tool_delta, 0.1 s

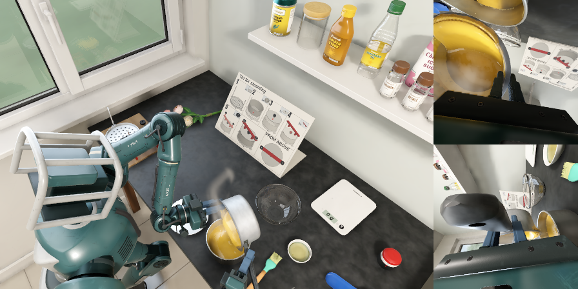R 108 916 366, 47 -5 88, 6 100 3, 25. L 19 922 549, 91 16 38, -39 5 92, 13. Base. Camera 1091, 1 75 67, 100 -1 0

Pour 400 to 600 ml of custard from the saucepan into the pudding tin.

R497496501502500501475 L500502502496500502487 B500500500
